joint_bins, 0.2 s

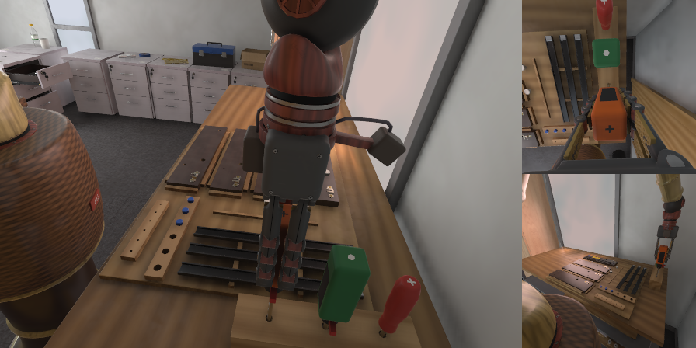R joints 36 27 23 75 -1 55 161, 572 -393 212, -1 -1 -100, -28 -96 1, 41. Torso joints 278. Base. Camera 494 -615 487, 18 81 -55, 98 -17 6

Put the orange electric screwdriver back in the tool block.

128 131 130 128 128 123 128 39 128 128 128 128
